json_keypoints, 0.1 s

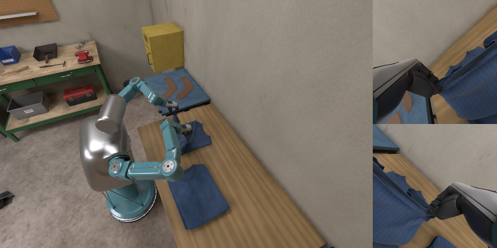R 553 -119 992, 13 0 -99, 99 0 13, 0, tips 17 40 125, 22 52 126, 4 44 124. L 555 120 992, 14 1 -99, -99 1 -14, 0, tips 15 -36 125, 21 -50 125, 4 -49 126. Base. Camera 268 -788 1924, 26 62 -75, 91 -40 -2
{"right": {"points": [536.8, -118.4, 1111.3, 543.1, -118.6, 991.0, 562.9, -118.6, 993.7], "thumb": [16.7, 39.8, 125.2], "index": [22.3, 52.1, 126.2], "middle": [4.1, 43.7, 123.9]}, "left": {"points": [538.1, 119.5, 1110.8, 545.0, 120.1, 990.6, 564.8, 120.0, 993.4], "thumb": [15.3, -35.7, 125.4], "index": [21.4, -49.7, 125.5], "middle": [4.4, -49.3, 125.8]}, "base": [0.0, 0.0, 0.000]}

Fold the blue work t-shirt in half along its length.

{"right": {"points": [536.4, -118.5, 1111.5, 542.7, -118.8, 991.2, 562.5, -118.8, 994.0], "thumb": [20.8, 80.6, 101.9], "index": [17.5, 22.7, 110.1], "middle": [5.6, 33.8, 117.9]}, "left": {"points": [537.6, 119.6, 1111.0, 544.6, 120.2, 990.8, 564.4, 120.0, 993.7], "thumb": [20.3, -79.6, 101.4], "index": [17.5, -22.7, 110.3], "middle": [5.2, -34.7, 117.4]}}
